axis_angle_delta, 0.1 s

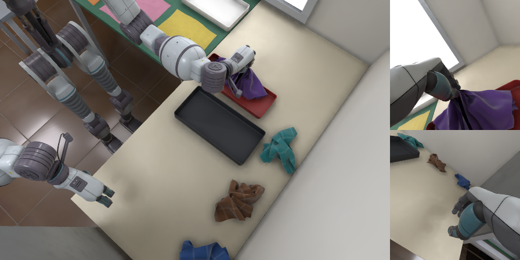R 458 -272 112, -1 0 -100, 100 8 -1, 39, tips 21 28 153, 30 88 155, 6 88 155. L 551 459 102, 1 47 -88, 1 -88 -47, 0, tips 21 -48 154, 31 -64 155, 6 -62 155. Base. Camera 784 -166 1047, -21 27 -94, 78 63 0

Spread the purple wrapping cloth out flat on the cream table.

right position: 0.0 0.0 0.0; gripper: 3.9; thumb: 0.0 0.0 0.0; index: 0.0 0.0 0.0; middle: 0.0 0.0 0.0
left position: 0.0 -0.7 -0.5; rotation: -1.00 -0.03 0.01 5.3; gripper: 0.0; thumb: 0.3 -2.2 -0.7; index: -0.2 1.5 -0.6; middle: 0.1 0.6 -0.3
base: 0.0 0.0 0.0
